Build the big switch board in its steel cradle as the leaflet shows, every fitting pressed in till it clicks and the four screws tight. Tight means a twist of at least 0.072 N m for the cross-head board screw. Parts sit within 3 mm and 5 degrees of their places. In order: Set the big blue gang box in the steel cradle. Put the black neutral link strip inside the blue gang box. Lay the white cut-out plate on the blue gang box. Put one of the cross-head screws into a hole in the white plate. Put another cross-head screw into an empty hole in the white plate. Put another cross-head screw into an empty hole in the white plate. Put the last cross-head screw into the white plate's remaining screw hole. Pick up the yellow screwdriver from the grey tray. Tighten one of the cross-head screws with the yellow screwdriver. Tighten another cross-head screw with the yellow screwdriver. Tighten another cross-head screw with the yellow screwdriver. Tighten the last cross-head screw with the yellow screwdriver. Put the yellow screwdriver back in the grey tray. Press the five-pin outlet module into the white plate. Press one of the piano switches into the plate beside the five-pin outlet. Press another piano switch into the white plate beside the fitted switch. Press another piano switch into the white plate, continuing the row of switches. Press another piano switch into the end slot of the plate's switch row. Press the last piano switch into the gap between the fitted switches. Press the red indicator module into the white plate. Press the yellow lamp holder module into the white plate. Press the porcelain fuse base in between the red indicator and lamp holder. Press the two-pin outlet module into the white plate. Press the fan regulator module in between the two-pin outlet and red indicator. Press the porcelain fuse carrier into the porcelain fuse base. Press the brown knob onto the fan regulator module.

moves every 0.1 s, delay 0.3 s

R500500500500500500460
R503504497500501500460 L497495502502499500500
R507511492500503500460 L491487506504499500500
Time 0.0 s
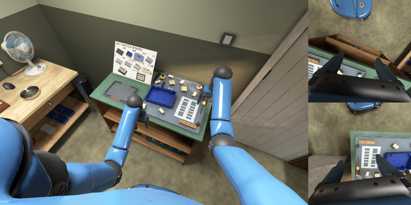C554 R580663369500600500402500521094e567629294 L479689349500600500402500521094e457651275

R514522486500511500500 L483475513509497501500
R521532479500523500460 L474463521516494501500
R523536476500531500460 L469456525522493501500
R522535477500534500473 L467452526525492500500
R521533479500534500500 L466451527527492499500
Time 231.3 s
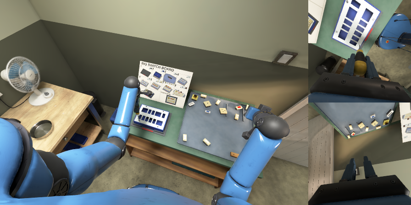C553 R618634340538562568413500549026e566651248 L475682373500600500488500401029e460643297

L502503502500554500500
L502503502500554500500
L502503501500553500500
L502503501500553499500
L502503500500554500500
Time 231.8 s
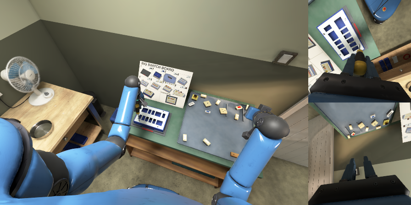C553 R618634340538562568413500549026e566651248 L475682374500600500409500458029e460642298

L503503499500554500500
L502503499500554500500
L502503499499554500500
L502503498499553500500
L501503498500553500500
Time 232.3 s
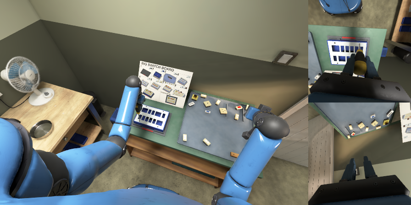C553 R618634339538562568413500549026e566651248 L476683374500600500416499554029e461642298

L501503497500554499500
L500503497499554500500
L500503497499554500500
L499503497500553500500
L499503497500553500500
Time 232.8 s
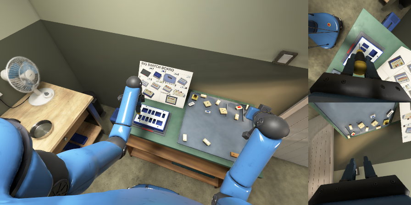C553 R618634339538562568413500549026e566651248 L477683373500600501501499600029e461643297

L498503498499554500500
L498503499499554500500
L498503499500550500500
L498503499500531500500
L499503499500511500500
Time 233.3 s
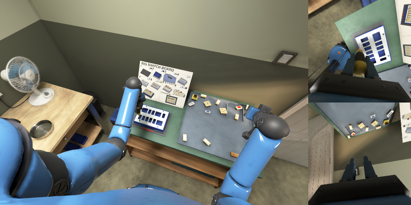C553 R618634340538562568413500549026e566651248 L477683372500600501586500551029e461643296

hold
hold
L500498500499496500500
L500494500499489500500
L501494501500471500500
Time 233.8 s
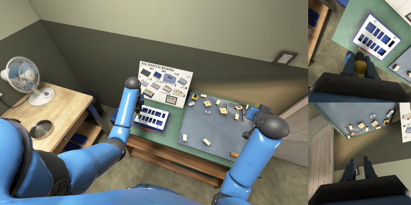C553 R618634340538562568413500549026e566651248 L476683372500600501600500507029e460643296

L502497501500453500500
L503498501500445500500
L502499502500443500500
L501500502500443500500
L500500502500444500500
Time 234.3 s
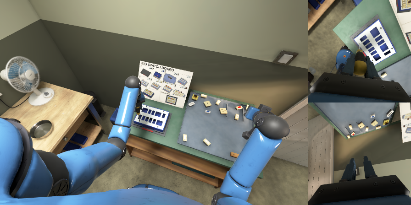C554 R618634339538562568413500549026e566651248 L477681372500600500588500548029e461643296

L500499502500444500500
L500499503500444500500
L499499502500444500500
L498499502500443500500
L498499501500443500500
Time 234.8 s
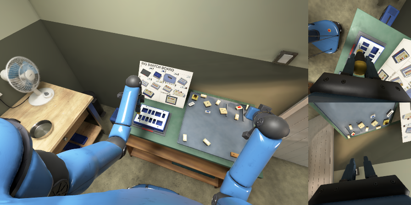C554 R618634339538562568413500549026e566651248 L477681373500600500498500600029e461642297

L498500501500444500500
L498500501500444500500
L497499500500443500500
L497499499500444500500
L497500498500444499500
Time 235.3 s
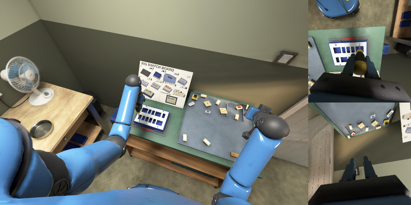C554 R618634339538562568413500549026e566651248 L476681374500600500411500545029e461642298

L498499498500443499500
L498499498500443500500
L499499498500444500500
L499500498500444500500
L500500497500443500500
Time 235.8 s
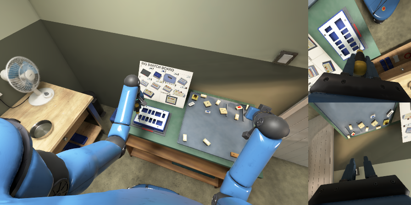C554 R618634339538562568413500549026e566651248 L475681374500600500419500442029e460642298

L500500497500447500500
L500502498500468500500
L500505499500489500500
L500506499
L500504500500504500500
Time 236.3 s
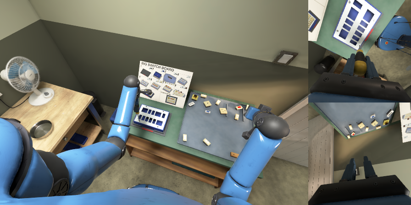C554 R618634339538562568413500549026e566651248 L475681373500600500511500401029e460643297

L500503501500523500500
L500503502500543500500
L500503502500551500500
L500503503500553500500
L501503503500554500500
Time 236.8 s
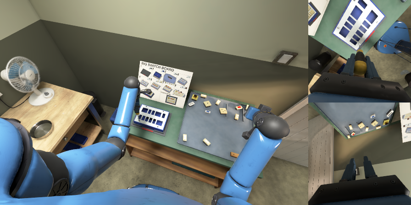C553 R618634340538562568413500549026e566651248 L475683373500600500506500400029e460643297

L501503502500554500500
L502503501500553500500
L502503501500553500500
L502503501500554500500
L502503501499554499500
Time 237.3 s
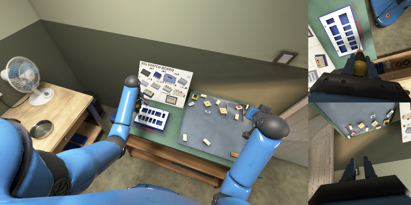C553 R618634339538562568413500549026e566651248 L475683374500600500420500440029e460642298

L502503500499554500500
L503503499500554500500
L502503498500554500500
L502503498500553500500
L502503498499553500500
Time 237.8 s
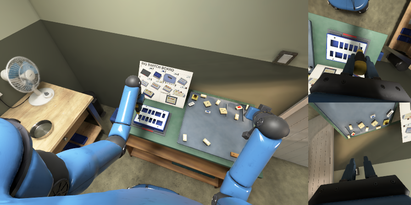C553 R618634339538562568413500549026e566651248 L476683375500600500407500536029e461642298

L501503498499554500500
L500503497499554500500
L500503497500554500500
L500503497500554500500
L499503497499554500500
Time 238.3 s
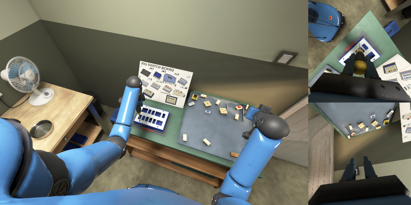C553 R618634340538562568413500549026e566651248 L477683374500600500481500598029e461642298

L499503498499554500500
L498503498500553500500
L498503498500553500500
L498503499500550500500
L499503499500532500500
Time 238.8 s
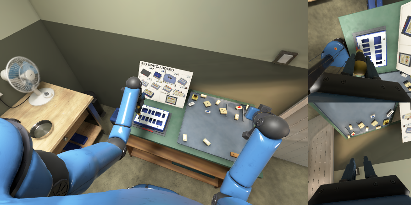C553 R618634340538562568413500549026e566651248 L477683373500600500574500567029e461643297

hold
hold
hold
L500498500499496500500
L500494500499489500500
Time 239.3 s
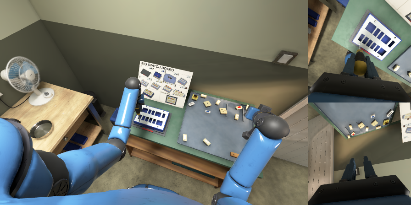C553 R618634340538562568413500549026e566651248 L476683372500600501600500507029e460643296

L501494501500473500500
L502497501500456500500
L502498501500449500500
L502499501500448500500
L501500502500448500500
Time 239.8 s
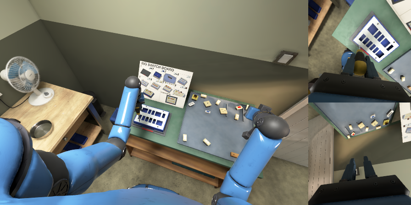C554 R618634339538562568413500549026e566651248 L476681372500600500596500528029e460643296

L501500502500448500500
L500499502500448500500
L500499502500448501500
L499499502500448500500
L499499502500448500500
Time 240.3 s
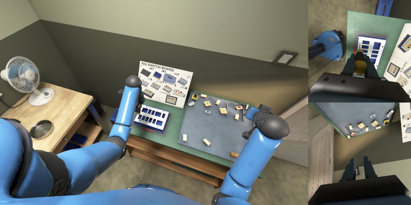C554 R618634339538562568413500549026e566651248 L477681373500600500529500596029e461642297

L498499502500448500500
L498499501500448500500
L498500501500448500500
L498500501500448500500
L498499500500448500500
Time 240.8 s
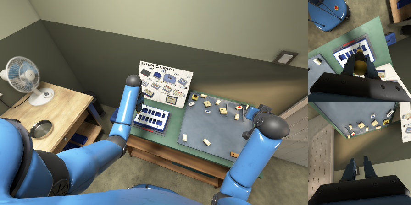C554 R618634339538562568413500549026e566651248 L477681374500600500435500576029e461642298

L498500499500451500500
L498503499500470500500
L499505499500490500500
L500505500
L500504500500503500500
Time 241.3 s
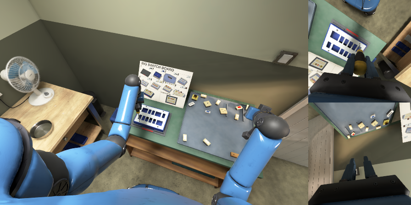C554 R618634339538562568413500549026e566651248 L476681374500600500401500488029e461642298

L501503500500522500500
L502503500500541500500
L502503500500550500500
L502503500500551499500
L502503499500551499500
